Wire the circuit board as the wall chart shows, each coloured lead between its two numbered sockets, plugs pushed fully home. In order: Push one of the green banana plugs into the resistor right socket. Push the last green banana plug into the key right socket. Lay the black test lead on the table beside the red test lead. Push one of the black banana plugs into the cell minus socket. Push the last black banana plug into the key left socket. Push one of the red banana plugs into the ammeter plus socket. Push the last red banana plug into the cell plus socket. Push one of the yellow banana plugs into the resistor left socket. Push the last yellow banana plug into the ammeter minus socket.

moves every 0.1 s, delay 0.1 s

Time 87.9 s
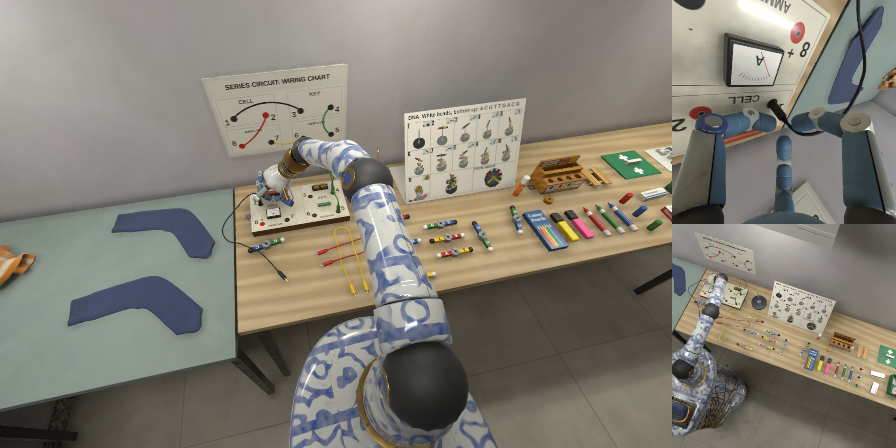C553 R440683419436577502423436500020t500482633i516509633m484509633e514602352 E486553

R514467499
R511465499
R508464498
R505463495499500499500
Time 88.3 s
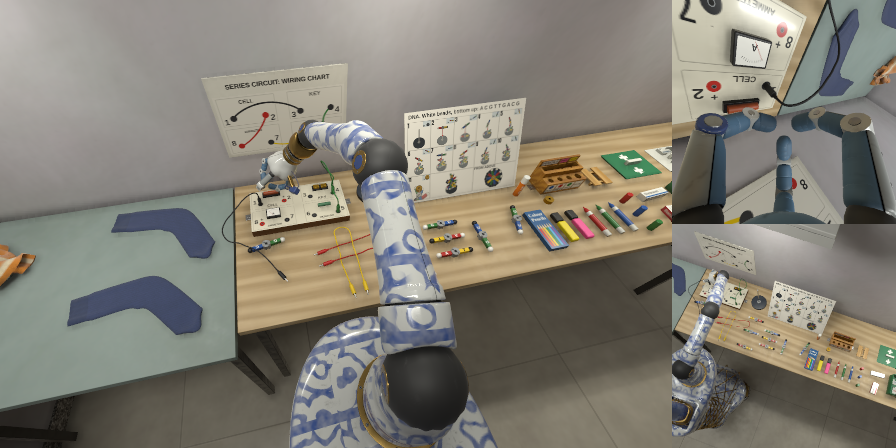C553 R445668418436577502423436500020t500482633i516509633m484509633e518590351 E486553

R503469484496502495500
R501482467492505488500
R500491455489508482500
R499495451487511478500
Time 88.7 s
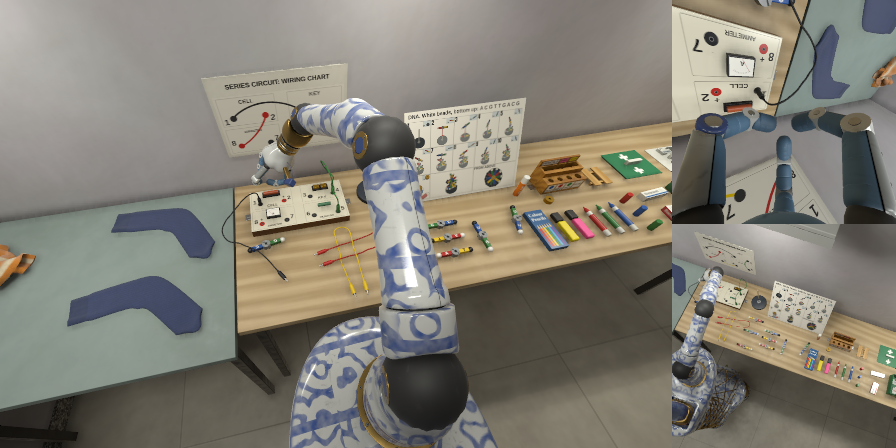C553 R446658408445584499417446509020t500482633i516509633m484509633e517575345 E486553

R499498450487514475500
R499502451488515473500
R500508453488515473500
R500515457487516474500
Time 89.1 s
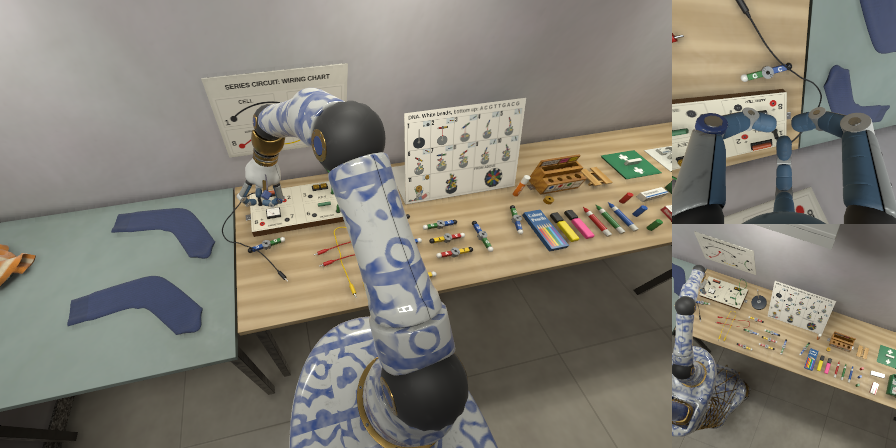C553 R447658387477597491408482535020t500482633i516509633m484509633e503562333 E486553

R499521463487515474500
R499527467487513473500
R499532470487512472500
R500537472489512472500
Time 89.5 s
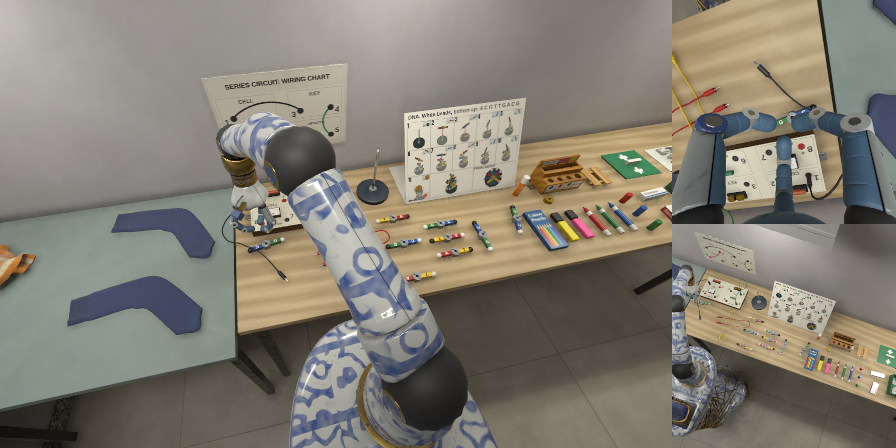C553 R448667371511596473419524554020t500482633i516509633m484509633e487569329 E486553

R502540476492510474500
R503542481494508479500
R503537488497505486500
R504529493
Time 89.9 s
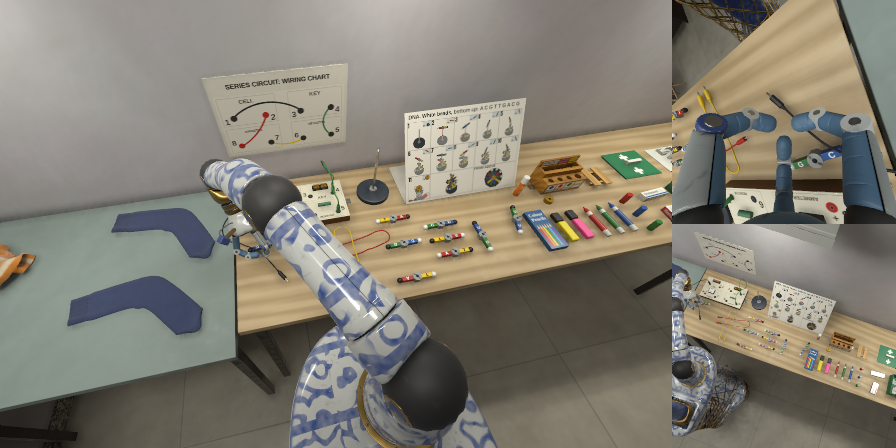C553 R450684362538583459441555559020t500482633i516509633m484509633e473593331 E486553

R503517497
R502506499
R500501500
hold
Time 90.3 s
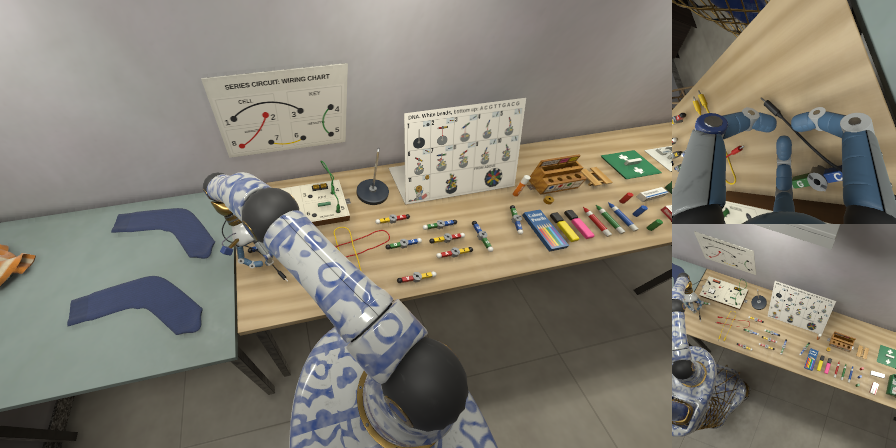C553 R451690361540582459444557559020t500482633i516509633m484509633e471600331 E486553

hold
R509503497499500500500
R518507493
R521513492
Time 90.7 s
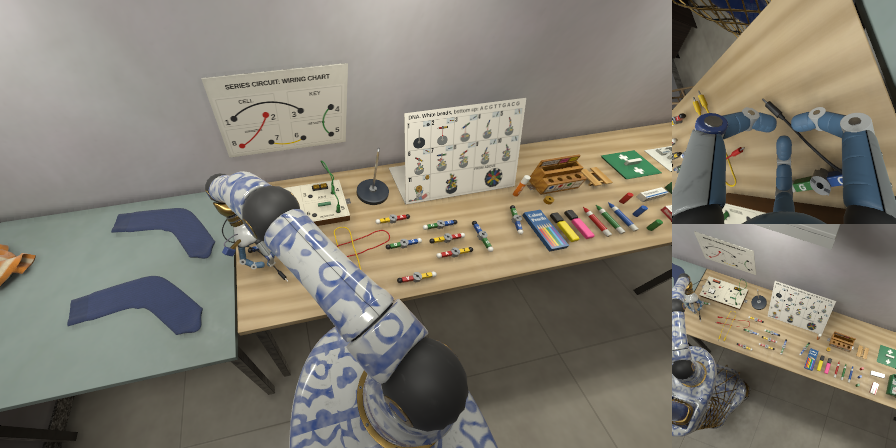C553 R453691360540582458444558559020t500482633i516509633m484509633e472599331 E486553

R517517493
R510517496
R504513498
R501507499
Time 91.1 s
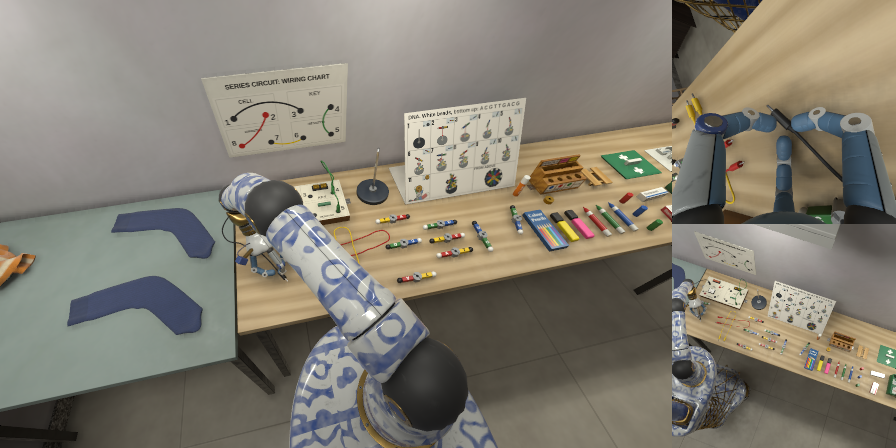C553 R459698357540582458443558559020t500482633i516509633m484509633e473597332 E486553

R500502500
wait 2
R500502500t500505500i495498500m504497500
R500503500
R500503500t500505500i495498500m505498500
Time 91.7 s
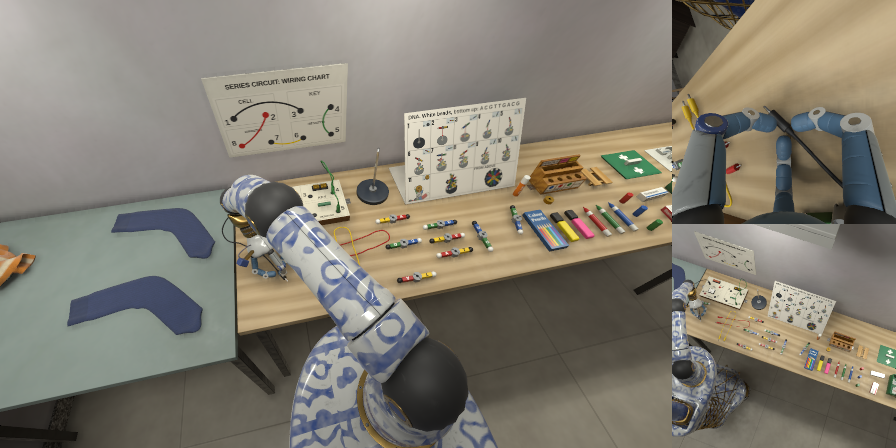C553 R459699357540582458443558559018t500483633i515508633m484508633e473598332 E486553

R500503500t500504500i495498500m505498500
Rt500499500i495498500m505499500
Ri495498500m505498500
R501504499t500501500i498499498m503499498
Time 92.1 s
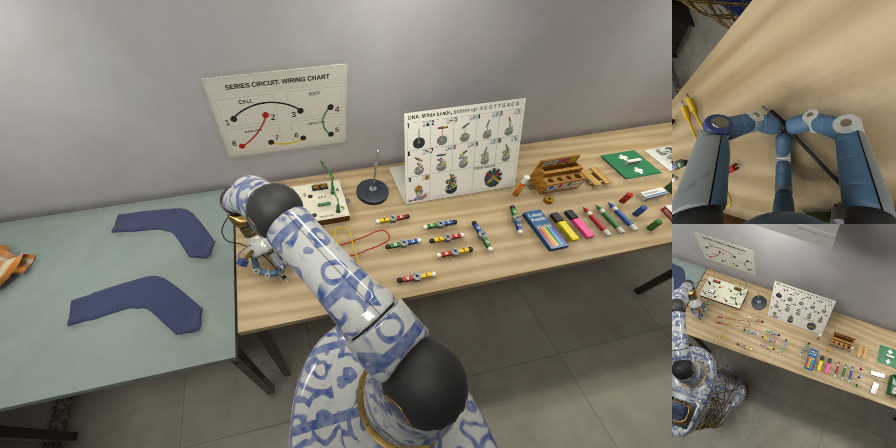C553 R459699357540582458443557559008t500487632i510505633m489505633e473598332 E486553

R501503499t500503499i497500497m503500497
R501499499m503500497
R501495499i497500498
R501491499i497499498
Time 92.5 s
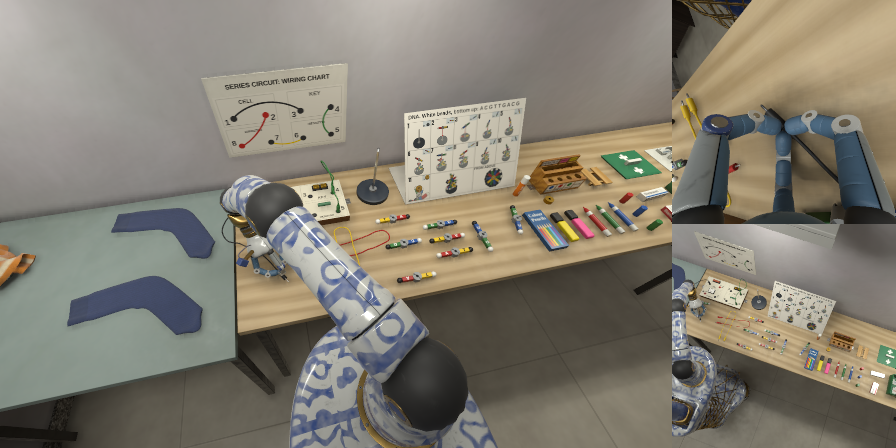C553 R459699357540582458443558559006t500488631i509505632m490505632e473598332 E486553

R500487500
R500485500
R500485500
R500485500
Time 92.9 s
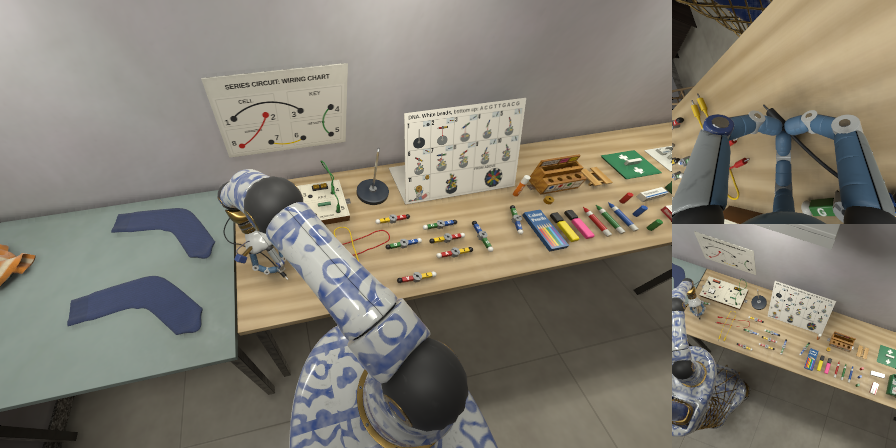C553 R459694357540582458443557559005t500489631i509505632m490505632e473594332 E486553

R500486500
R500491500
hold
hold
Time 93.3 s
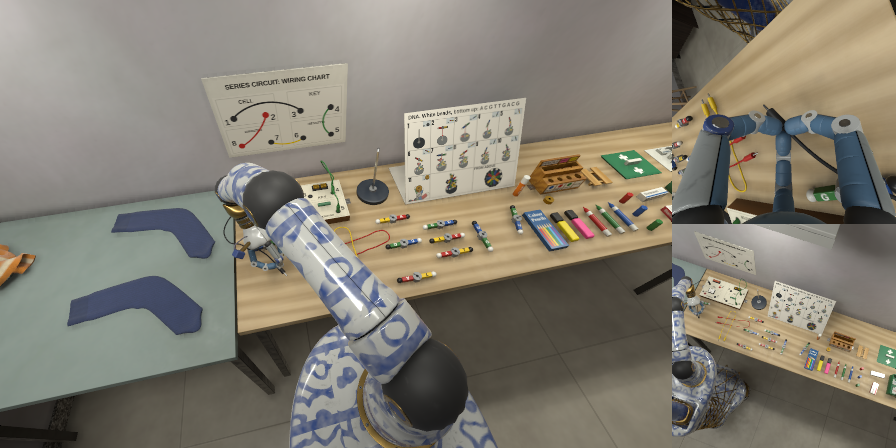C553 R459689357540582458443557559005t500489631i509505632m490505632e474590331 E486553

hold
R501489500501500500500
R501476503503501500500
R503465510509505499500
R505459518515508499500
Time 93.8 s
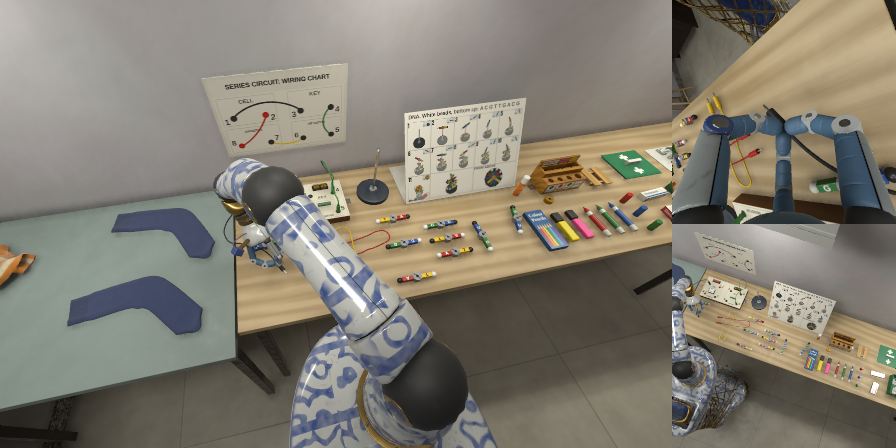C553 R459684358539583460444556561005t500489631i509505632m490505632e475586330 E486553

R508459524521510502500
R509464527524511504500
R509468528525513506500
R509470528525513509500
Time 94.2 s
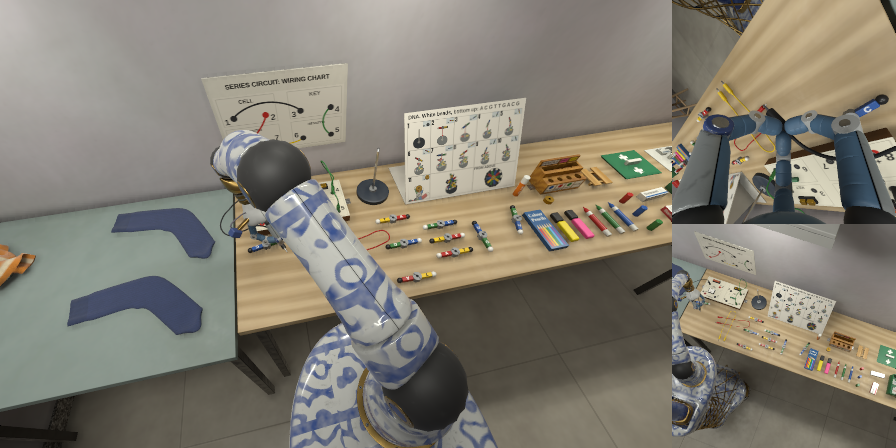C553 R462668368533592480453534581005t500489631i509505632m490505632e479568322 E486553

R509472527523514510500
R510474530522515510500
R511479537521517510500
R513484542520520508500
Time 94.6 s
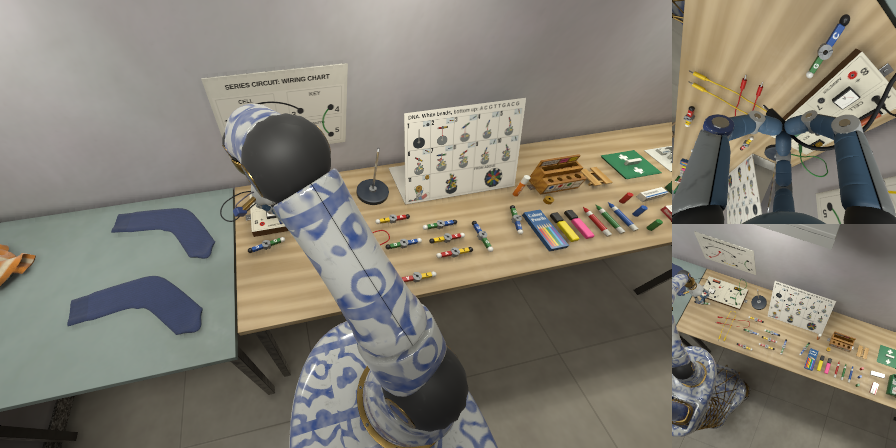C553 R466656381519598509471497596005t500489631i509505632m490505632e486553314 E486553

R514490546518522504500
R513497549517522501500
R512505550517521499500
R512514548518521498500
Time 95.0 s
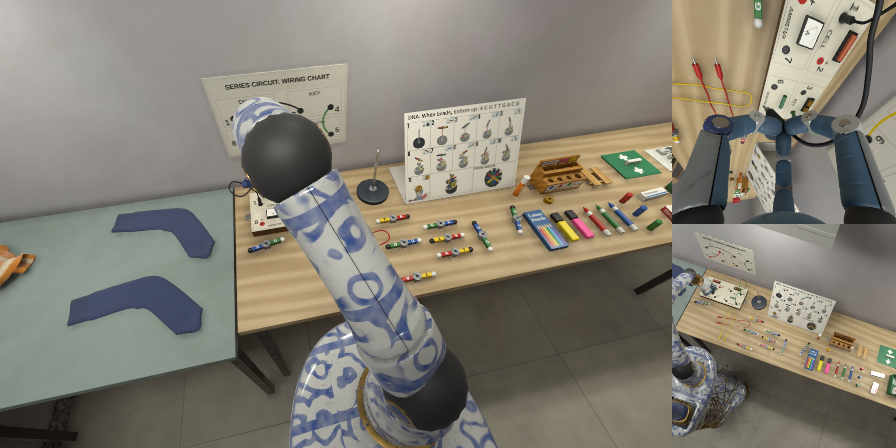C553 R472652401518594530503469595005t500489631i509504632m490505632e485555315 E486553

R511524544520519499500
R510532540521516500500t500501500i496499498m504499498
R509537533520512503500
R507539526517509504500
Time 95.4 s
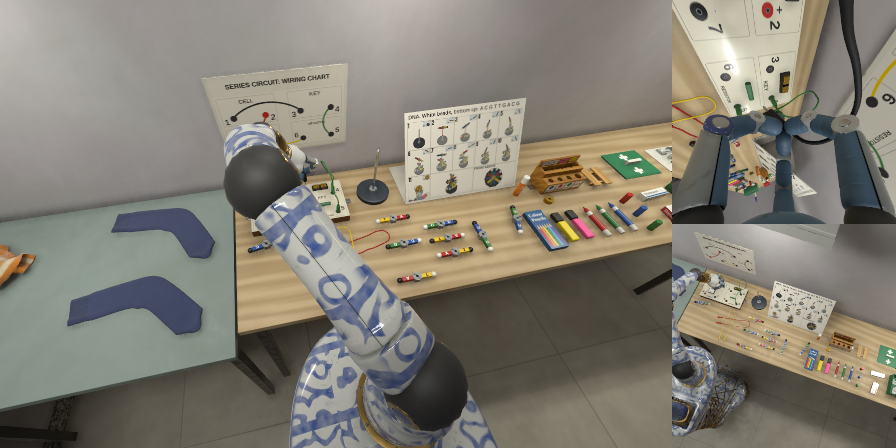C553 R477660421530583547528445579005t500489631i509504632m491505632e474571320 E486553

R504533515511505503500m504498498
R502527507506503502500t500501500
R501522502503501501500
R500518500
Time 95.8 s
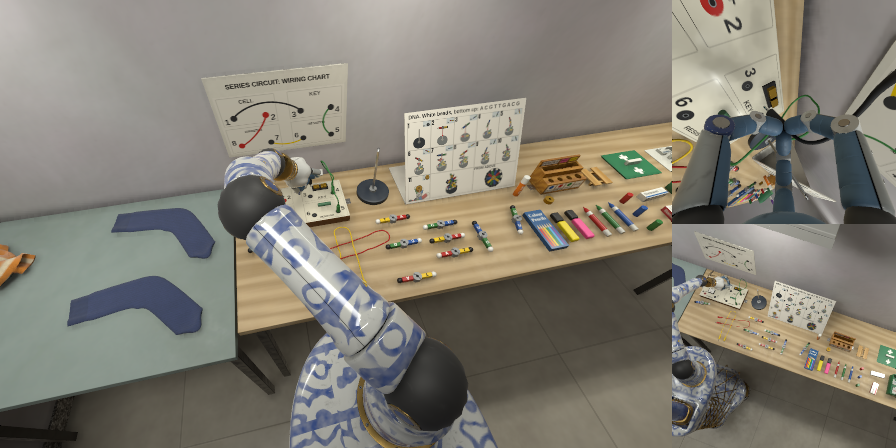C553 R480674429532575558538434565004t500489631i509504633m491505633e468586323 E486553

R500511499
hold
R500500500
hold
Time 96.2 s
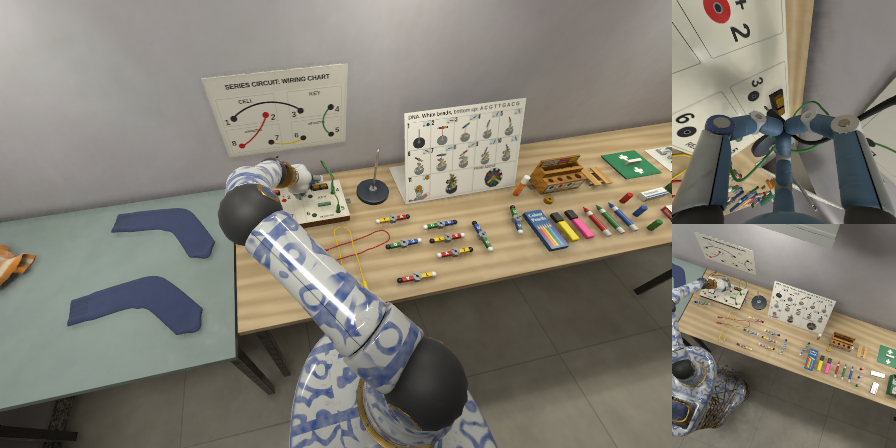C553 R480679429532574559538433564004t500490631i509504633m491505633e467589323 E486553

hold
hold
hold
hold
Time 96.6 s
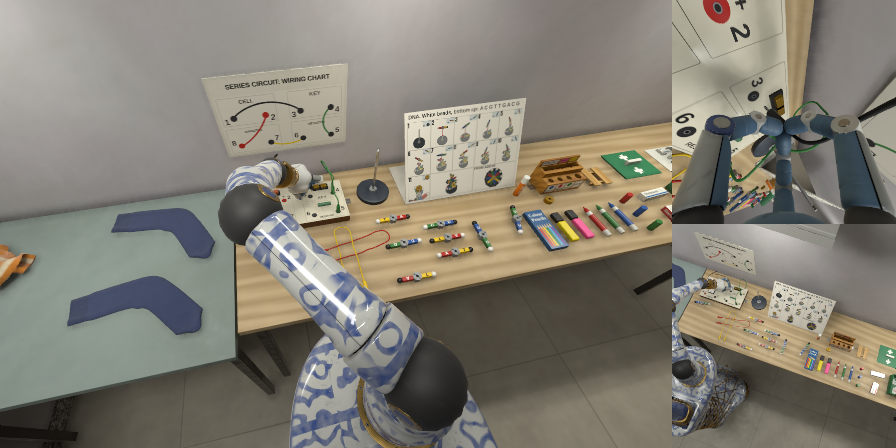C553 R480679429532574559538433564004t500490631i509504633m491505633e467589323 E486553

hold
hold
hold
R497505498
